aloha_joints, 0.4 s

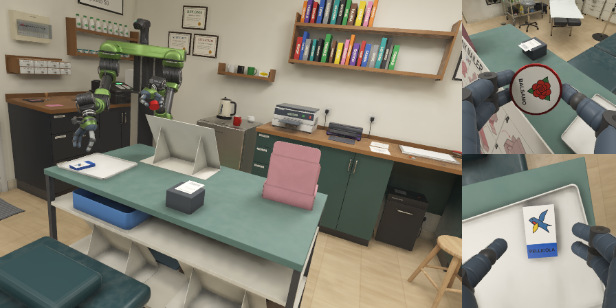R joints -15 52 54 19 -67 126, 817 -27 971, 27 -15 -95, -49 -87 0, 73, tips 0 -45 145, 12 45 147, -12 44 146. L joints 0 21 137 13 -89 97, 629 256 1190, 80 45 -40, 45 -89 -8, 47, tips 0 30 145, 12 -34 146, -12 -34 146. Torso joints 581. Base. Camera 2155 705 1439, -96 0 -29, -4 99 12
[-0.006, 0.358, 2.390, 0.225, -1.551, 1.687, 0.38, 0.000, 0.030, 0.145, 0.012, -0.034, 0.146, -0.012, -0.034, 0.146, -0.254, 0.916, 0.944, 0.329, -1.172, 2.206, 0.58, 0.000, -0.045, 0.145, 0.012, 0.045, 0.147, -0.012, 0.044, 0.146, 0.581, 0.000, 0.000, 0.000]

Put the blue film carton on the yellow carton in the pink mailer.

[-0.006, 0.358, 2.390, 0.225, -1.551, 1.687, 0.26, 0.000, 0.017, 0.142, 0.012, -0.015, 0.142, -0.012, -0.029, 0.146, -0.257, 0.890, 0.785, 0.354, -0.994, 2.148, 0.58, 0.000, -0.045, 0.145, 0.012, 0.044, 0.147, -0.012, 0.045, 0.146, 0.581, 0.000, 0.000, 0.000]
